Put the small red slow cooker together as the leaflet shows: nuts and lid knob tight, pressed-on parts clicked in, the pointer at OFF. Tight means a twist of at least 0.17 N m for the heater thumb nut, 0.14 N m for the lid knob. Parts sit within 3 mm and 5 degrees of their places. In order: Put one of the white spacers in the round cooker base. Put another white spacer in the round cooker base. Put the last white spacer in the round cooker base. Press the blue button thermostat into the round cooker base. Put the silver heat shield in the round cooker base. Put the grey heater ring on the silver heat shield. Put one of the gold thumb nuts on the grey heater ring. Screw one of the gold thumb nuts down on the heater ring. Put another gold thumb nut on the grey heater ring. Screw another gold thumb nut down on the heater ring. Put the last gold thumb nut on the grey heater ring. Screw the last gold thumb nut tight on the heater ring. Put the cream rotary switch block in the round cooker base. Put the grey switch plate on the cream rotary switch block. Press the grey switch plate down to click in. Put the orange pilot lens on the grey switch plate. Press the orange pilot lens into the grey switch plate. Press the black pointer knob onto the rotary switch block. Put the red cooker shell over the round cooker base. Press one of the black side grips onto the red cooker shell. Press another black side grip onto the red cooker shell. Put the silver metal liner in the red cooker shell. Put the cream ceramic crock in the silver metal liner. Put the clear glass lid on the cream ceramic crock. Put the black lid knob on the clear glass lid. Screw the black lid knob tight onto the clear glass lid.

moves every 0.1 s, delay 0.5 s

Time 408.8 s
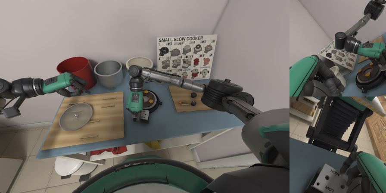C552 R497615313511599499483501401029t515517607i516578607m507545563r490543556l478542551e567565305 L438582320550582526427557462000t521456580i518452624m506457574r490460566l478461560e391581222 E491548

R502503500499501498500
R502505500
R501506500
R500507500
R500498500
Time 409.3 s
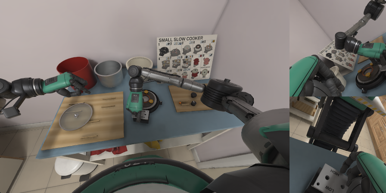C552 R497615313511599500483502401029t515517607i516578607m507545563r490543556l478542551e567566305 L438582320550582526427557462000t521456580i518452624m506457574r490460566l478461560e391581222 E491548

hold
hold
hold
hold
